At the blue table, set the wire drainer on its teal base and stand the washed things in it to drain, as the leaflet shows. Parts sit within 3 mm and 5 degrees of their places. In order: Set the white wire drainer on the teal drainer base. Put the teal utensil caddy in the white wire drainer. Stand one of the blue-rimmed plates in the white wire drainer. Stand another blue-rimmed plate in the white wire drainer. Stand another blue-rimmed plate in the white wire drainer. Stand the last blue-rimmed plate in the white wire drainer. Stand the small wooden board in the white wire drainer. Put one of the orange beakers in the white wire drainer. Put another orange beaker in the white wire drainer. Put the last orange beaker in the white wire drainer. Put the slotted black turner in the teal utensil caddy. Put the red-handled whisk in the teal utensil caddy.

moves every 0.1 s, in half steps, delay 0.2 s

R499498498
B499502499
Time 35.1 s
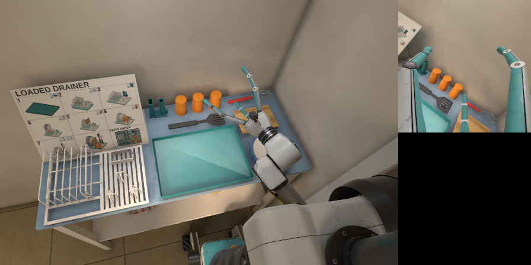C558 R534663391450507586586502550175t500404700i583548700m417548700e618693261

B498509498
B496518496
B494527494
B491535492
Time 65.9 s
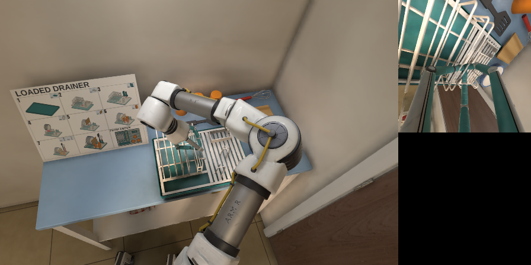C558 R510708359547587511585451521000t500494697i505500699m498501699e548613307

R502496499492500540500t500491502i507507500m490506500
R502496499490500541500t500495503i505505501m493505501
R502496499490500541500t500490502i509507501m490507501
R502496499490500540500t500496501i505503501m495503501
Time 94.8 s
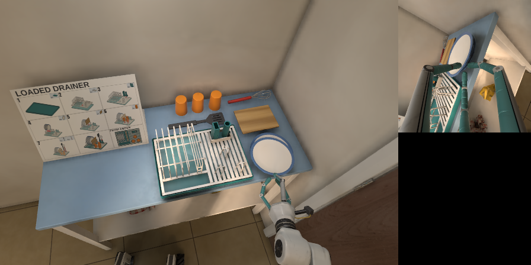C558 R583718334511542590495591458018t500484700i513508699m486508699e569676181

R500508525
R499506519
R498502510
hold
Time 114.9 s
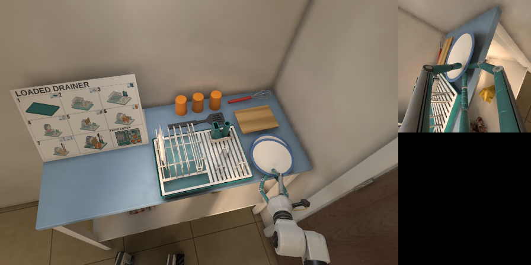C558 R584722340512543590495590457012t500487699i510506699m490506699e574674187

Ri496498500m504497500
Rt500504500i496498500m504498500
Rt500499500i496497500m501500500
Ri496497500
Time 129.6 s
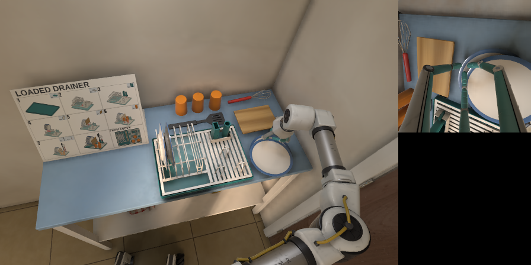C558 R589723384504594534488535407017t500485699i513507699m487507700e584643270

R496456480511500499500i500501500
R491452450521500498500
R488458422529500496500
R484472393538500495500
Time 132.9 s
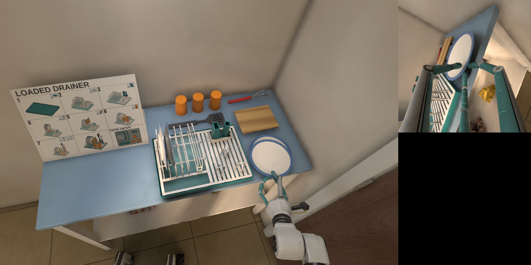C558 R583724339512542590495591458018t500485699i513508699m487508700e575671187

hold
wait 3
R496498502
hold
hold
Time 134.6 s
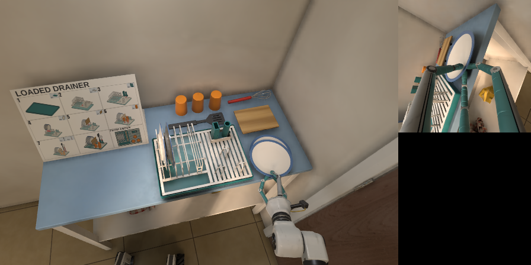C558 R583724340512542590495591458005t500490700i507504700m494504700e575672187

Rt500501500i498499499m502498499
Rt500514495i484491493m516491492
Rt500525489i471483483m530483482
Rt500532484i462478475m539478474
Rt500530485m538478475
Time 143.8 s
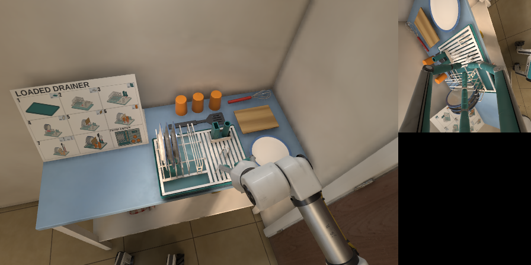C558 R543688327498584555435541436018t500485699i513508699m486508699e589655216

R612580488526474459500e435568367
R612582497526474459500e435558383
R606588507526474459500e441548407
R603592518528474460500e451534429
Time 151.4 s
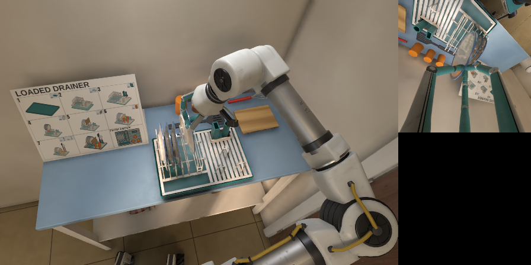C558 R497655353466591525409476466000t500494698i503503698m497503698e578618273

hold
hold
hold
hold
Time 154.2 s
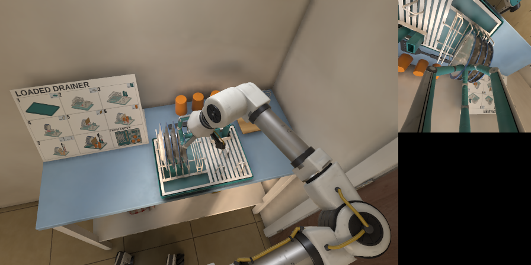C558 R495681354464590526409472471000t500494698i503503698m497503698e581626271

hold
hold
hold
Rt500523490i472483484m528483484
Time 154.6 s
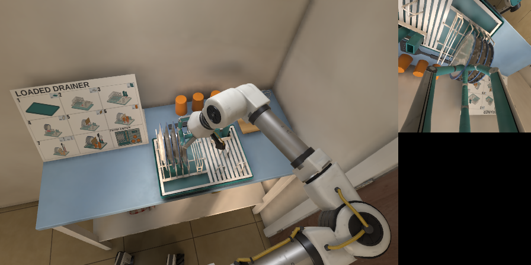C558 R495682354464590526409472471000t500494698i503503698m497503698e581626271

Rt500508497i490494496m510494496
Rt500499500i501500500m499500500
Rt500499500i501500500m499500500
Rt500499500i501500500m499501500
Rt500499500i501500500m499501500
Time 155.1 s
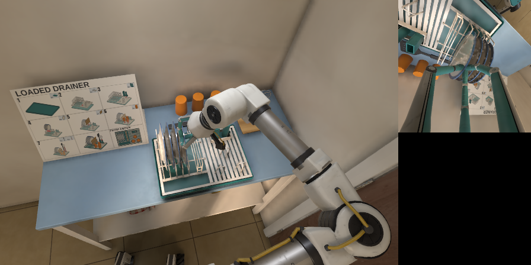C558 R495682354464590526409472471003t500491698i505505699m494505699e581626271

Rt500497500i503501500m497501500
Rt500496499
Rt500498500i503501500m498501500
Ri503501500m497502500
Rt500499501i503501500m497501500
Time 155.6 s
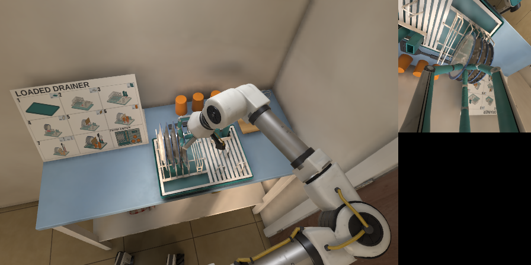C558 R495682354464590526409472471009t500487698i508506699m492506699e581627271

Ri503501500m497501500
hold
hold
hold
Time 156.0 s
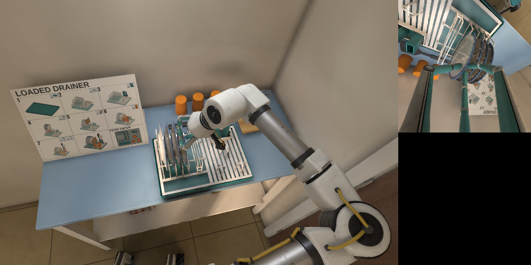C558 R495682354464590526409472471015t500486699i512507699m488507699e581627271

R502476490504496498500
R508454485508492494500
R522434481517484489500
R539428488523478483500t500496500i503502500m497502500
R565440499527470479500t500493500i506503500m494503500
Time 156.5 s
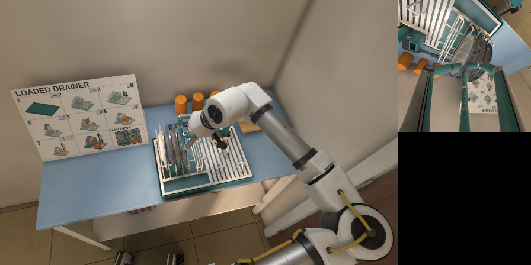C558 R497676353465589528409476466015t500486699i512507699m488507699e582626269

R588456512531466474500
R610480523537462471500
R623500530540458469500
R627520534542456468500
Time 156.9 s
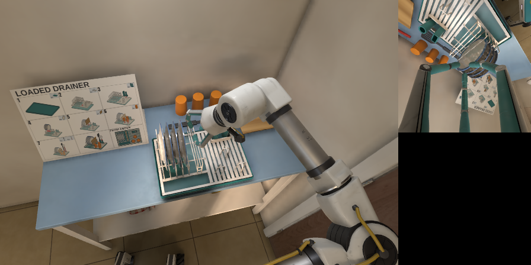C558 R511668355471588538416495447028t500480699i518510699m482510699e585628261

R626534537541456467500
R625546538543456466500
R623554539543456466500
R620562538544456467500
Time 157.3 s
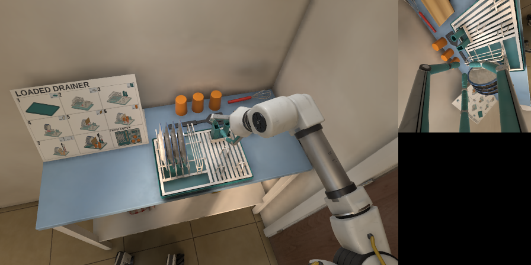C558 R533673363474582552433524429029t500479699i518510699m482510699e589637249

R616568538544456467500
R613574537544456467500
R608578537544456467500
R603580536542458468500
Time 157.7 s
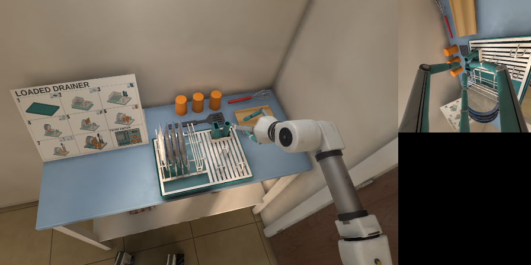C558 R552683371473572564460552425029t500479699i518510699m482510699e591645238

R596582535540460469500
R588580532539462470500
R577580529538466473500
R570580528536468474500
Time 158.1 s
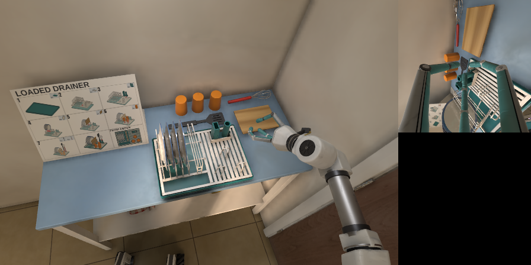C558 R568697378467561572488573432029t500479699i518510699m482510699e591647236

R561586529536468474500
R555592530533468473500
R542588527531474477500
R525578525525480482500
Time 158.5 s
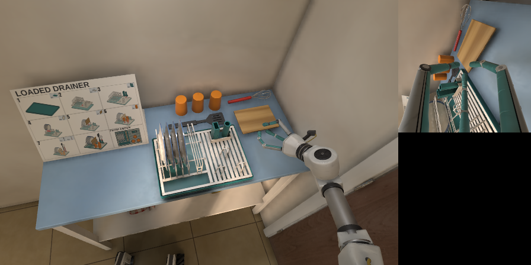C558 R579711383460552575511584448029t500479699i518510699m482510699e590648242

R511554517517488489500
hold
R499506503
hold
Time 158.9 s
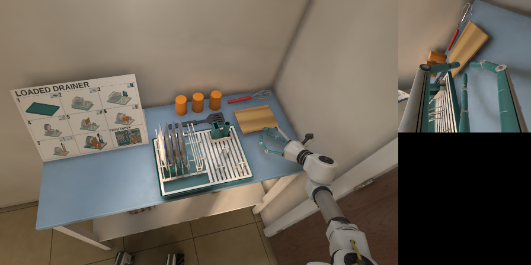C558 R583722387456547577522588459029t500479699i518510699m482510699e589651250

hold
hold
hold
hold
hold
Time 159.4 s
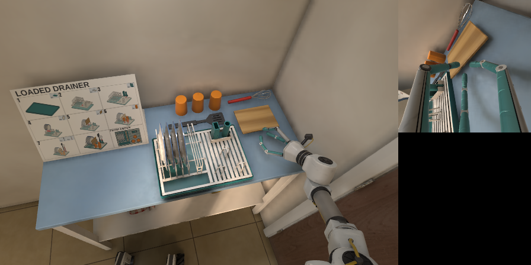C558 R583722387457547577522588459029t500479699i518510699m482510699e589651250

hold
R496494497
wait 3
R498498501
R500508513
R502520524501500497500
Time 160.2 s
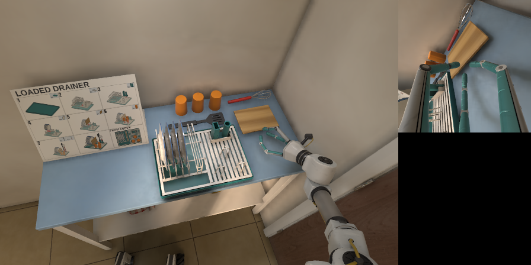C558 R583722387457547577522588459029t500479699i518510699m482510699e589651250

R497522529
R494518526
R489508522
R485502522
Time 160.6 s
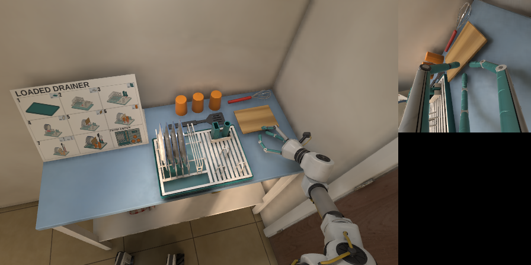C558 R583726391457547577523588459029t500479699i518510699m482510699e588653256

R485498522
R485496519
R489496513
Rt500500501i500500501
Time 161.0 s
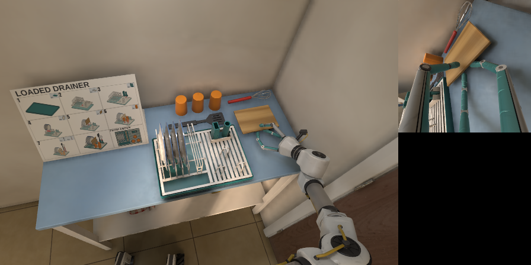C558 R581726395457547577523588459028t500479699i518510699m482510699e587654259

hold
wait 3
Rt500506500i495497500m504498501
hold
Rt500506500i495497500m505498500
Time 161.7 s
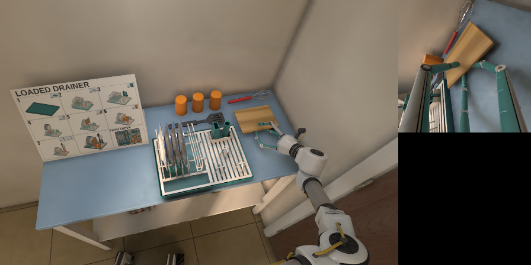C558 R580726396457547577523588459028t500480700i518510700m482510699e587654260

Rt500506500i495497500m506497500
Rt500501499i495496499m506497499
Ri494496499m505496499
Ri494495499m506496499
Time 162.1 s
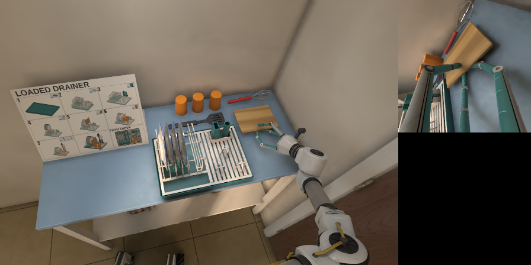C558 R580726396457547577523588459016t500486701i513509700m488508700e587654260

Rm505496500
Rt500501500i495496500
Rt500501500i495496500m505496500
Ri498498499m502497499
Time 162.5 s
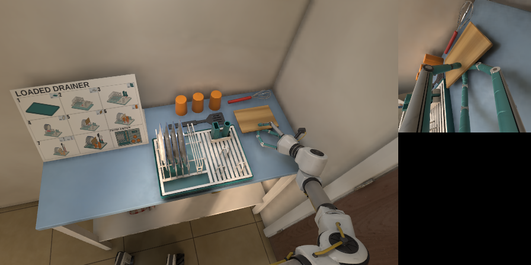C558 R580726396457547577523588459010t500484700i507506700m493505700e587654260

Rt500514495i485490492m516489492
Rt500526489i471482482m530482482
Rt500534485i462477475m539476474
R497492499m538477475
R497484499
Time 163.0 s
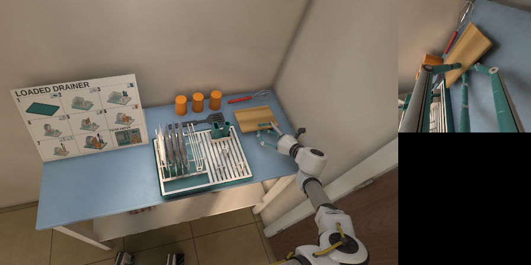C558 R580726396457547577523588459004t500486698i504504699m496504699e587654260

R496470500t500530487
R495452503
R494434506
R493418508
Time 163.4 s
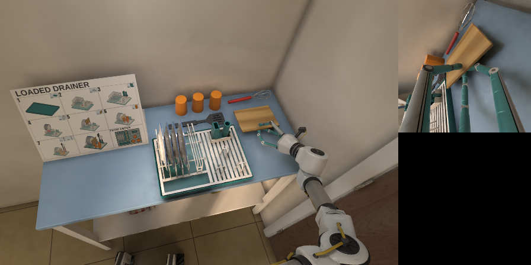C558 R580724397457547577523588459002t500487697i503504698m497503699e587653259

R490410507496502502500
R490408503494506506500
R486400496488516511500
R479386491480526518500
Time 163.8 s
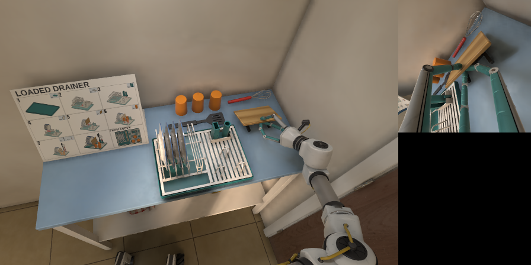C558 R579711398458548577523588458002t500487698i502503698m496502699e588649257

R469374485474534523500
R460372481471538527500
R450376475468540529500
R439378471466542530500
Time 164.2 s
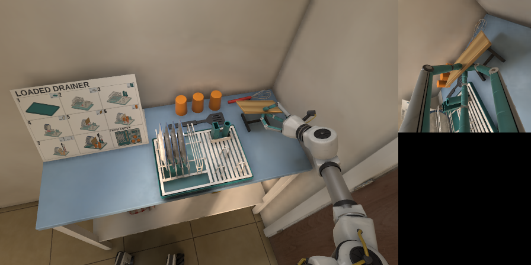C558 R576693397464553577507584446002t500487698i502503698m496502699e589643251

R430380467465544528500
R423384462465544528500
R416390457465546528500
R409398453463546529500
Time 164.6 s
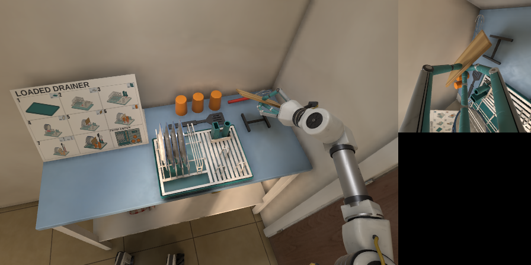C558 R566674392473562574480571433002t500487698i502503698m496502699e589637250

R401408451463546529500
R393418448463544529500
R387430445466544530500
R383442443466544530500
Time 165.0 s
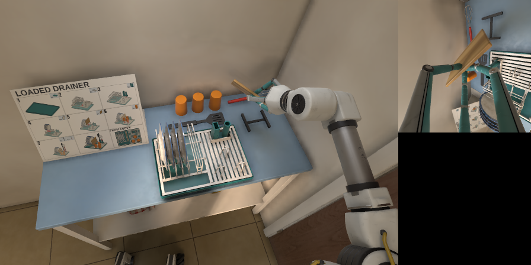C558 R552659384480573566451551429002t500487698i502503698m496502699e587628254

R378456441466544530500e474434532
R376472442465544528500
R378492441465544528500
R383516443465544528500
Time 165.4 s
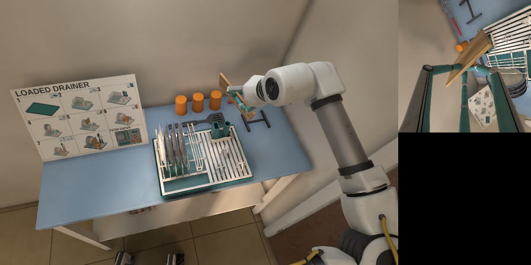C558 R533650374483581555427527437002t500487698i502503698m496502699e583616260

R392540447466542530500
R410564455468540529500
R429578465472536524500e493500520
R454578477478528519500
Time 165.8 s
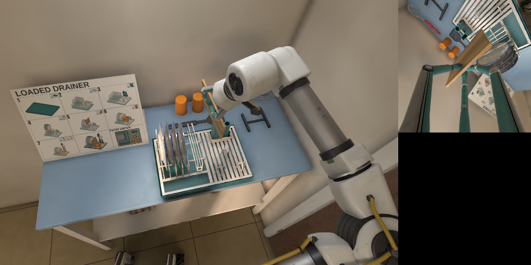C558 R514654364482589543411503455002t500487698i502503698m496502699e579611265

R472564486486518512500
R486538491
hold
R498502496
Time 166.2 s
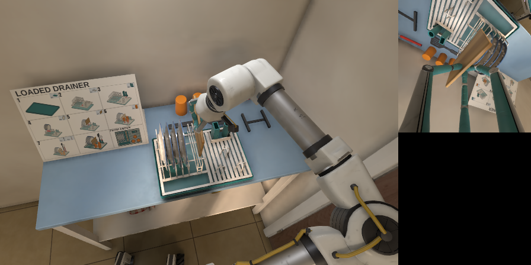C558 R506667360479591535405489470002t500487698i502503698m496502699e578611268

hold
hold
hold
R495502496502496499500
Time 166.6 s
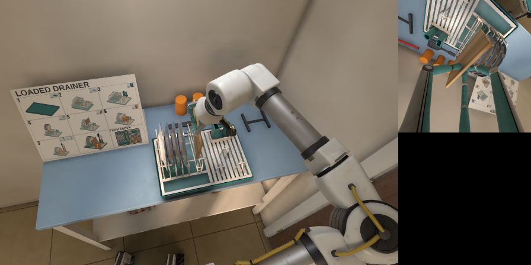C558 R506669360478591534405489470002t500487698i502503698m496502699e578612268

R494506494505490497500
R495510491507486496500
R495510491509486495500
R496520493
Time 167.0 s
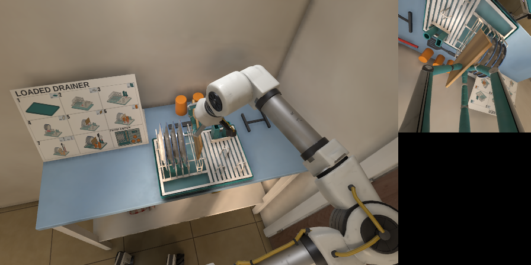C558 R505670360478591535406490466002t500487698i502503698m496502699e579613267

R495532496
R496540497
R496544497
R498540496
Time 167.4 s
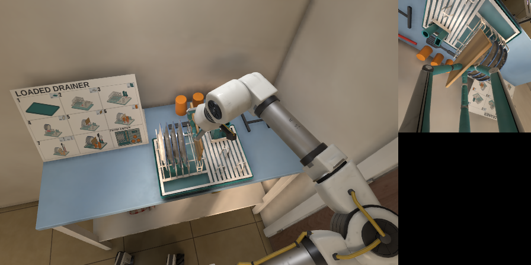C558 R505675359478590537408492462002t500487698i502503698m496502699e580615267

R498536496e511532499
R498530496
R499524494497500499500
R499518494
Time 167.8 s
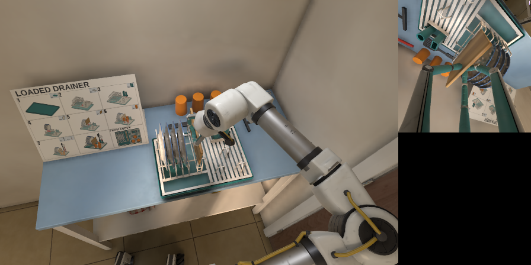C558 R505682359478590537408492462002t500487698i502503698m496502699e581619267

R497516495495500498500
R496516500492500498500
R495518507489500497500
R495520512487500498500
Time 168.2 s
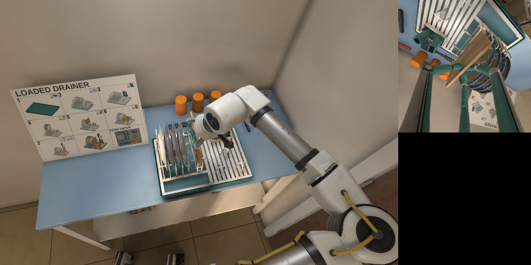C558 R505685358478592534408492463002t500487698i502503698m496502699e581620268

R493522513487500498500
R493522513489500497500
R493522513489500497500
R494520510492500498500
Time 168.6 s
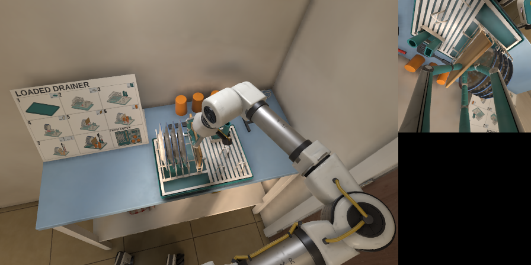C558 R505690360480594527407491463002t500487698i502503698m496502699e578618274

R496516509492500498500
hold
hold
hold
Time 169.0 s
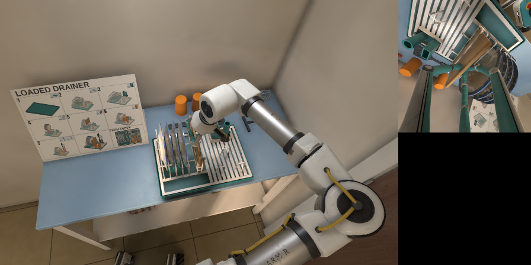C558 R504693362481596522407490464002t500487698i502503698m496502699e576618278

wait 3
R498498496
R498500496
hold
hold
Rt500515495i481488491m520488490
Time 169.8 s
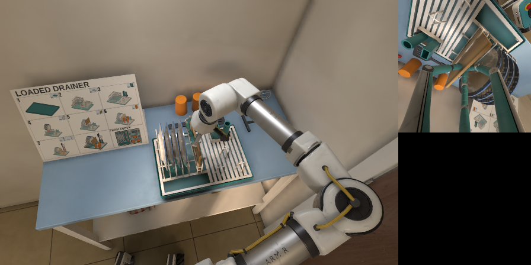C558 R504693362481596522407490464002t500487698i502504698m496502699e576618278

Rt500499500i500500501m500500501
Ri501500500m499500500
Rt500499500i501500500m499501500
Rt500499500i501500499m499500499
Rt500498499i502501499m499501499
Rt500494501i510504500m493504500
Rt500493501i512505501m491505500
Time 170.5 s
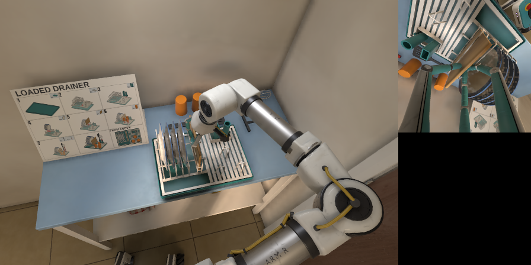C558 R505694362481596522407490464008t500484698i505505698m493504700e576618278

Rt500495501i509503501m493504500
Rt500500501i503501501
Rt500503501
Rt500504500
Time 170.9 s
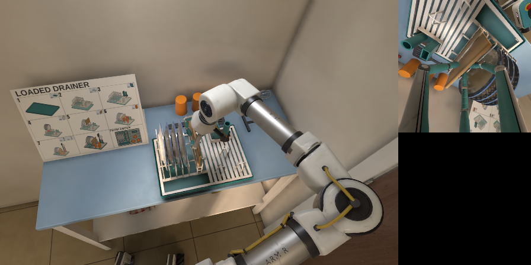C558 R505694362481596522407490464027t500477699i516509699m485509699e576618278

Rt500503500
hold
hold
hold
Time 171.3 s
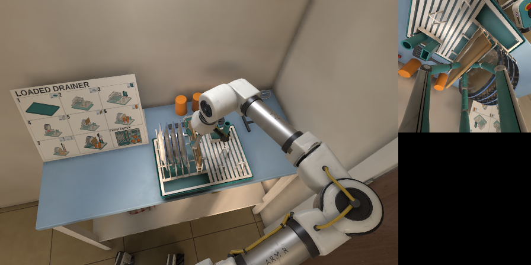C558 R505694362481596522407490464024t500482699i516509700m485509699e576618278

R497476495502496499500
R499456494503492496500
R496432502503488494500e494476497
R492424515506484490500t500497500i502501500m497502500e482466509
R482426543507478487500t500492500i507504500m492504500
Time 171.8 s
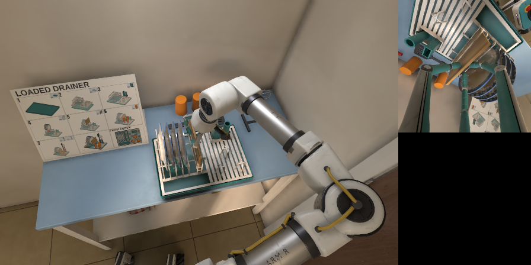C558 R505688362482596523409492460024t500482699i516509700m485509699e575616278

R476436570508474485500t500487500i512507500m488507500
R471456597508472485500t500484500i515508500m486508500
R465474616508468482500t500485500i513508500m487508500
R463494626510468481500e419490591
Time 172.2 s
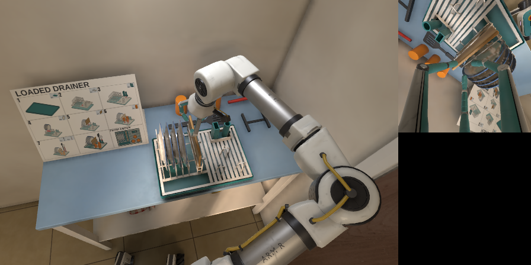C558 R502677372486596524415501448051t500468700i527516700m473516699e568609285

R462508632513466482500e417498587
R463522629513466482500
R464534628513466482500i501500500
R465550621515466481500
